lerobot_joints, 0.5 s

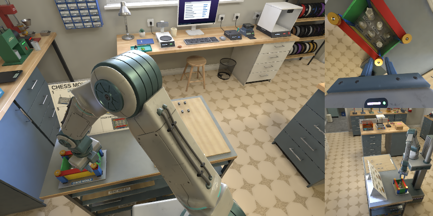R joints -40 34 16 111 -15 37 9, 349 380 100, 1 0 -100, 83 -56 0, 35. Torso joints 593. Base. Camera 4 138 747, 70 -10 -71, -15 -99 0
{"j1.pos": -40.3, "j2.pos": 33.7, "j3.pos": 15.8, "j4.pos": 110.9, "j5.pos": -14.8, "j6.pos": 36.9, "j7.pos": 9.5, "grip.pos": 31, "t1.pos": 593.0, "forward.pos": 0.0, "left.pos": 0.0, "turn_left.pos": 0.0}

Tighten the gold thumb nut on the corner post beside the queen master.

{"j1.pos": -27.8, "j2.pos": 36.6, "j3.pos": 31.9, "j4.pos": 111.2, "j5.pos": -29.7, "j6.pos": 39.8, "j7.pos": -42.7, "grip.pos": 31, "t1.pos": 593.0, "forward.pos": -0.1, "left.pos": 0.1, "turn_left.pos": 0.0}
